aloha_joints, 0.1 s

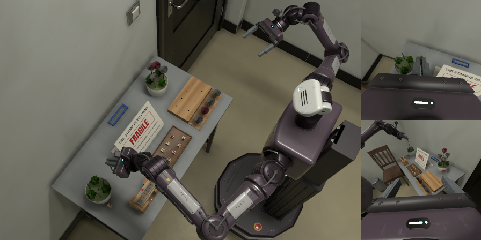R joints -12 67 56 123 -76 42 -101, 397 -267 1142, 41 83 -38, 87 -48 -13, 110. L joints 106 79 -92 94 -59 -20 -66, 627 488 1050, 74 20 -64, 26 -97 0, 4. Torso joints 649. Base. Camera 165 786 2565, 19 -37 -91, -84 -53 3
[1.849, 1.370, -1.602, 1.647, -1.025, -0.348, -1.157, 0.03, -0.214, 1.171, 0.985, 2.152, -1.335, 0.733, -1.766, 1.00, 0.649, 0.000, 0.000, 0.000]

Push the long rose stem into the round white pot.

[1.835, 1.384, -1.596, 1.582, -0.998, -0.324, -1.215, 0.00, -0.214, 1.171, 0.985, 2.152, -1.335, 0.733, -1.766, 1.00, 0.649, 0.000, 0.000, 0.000]
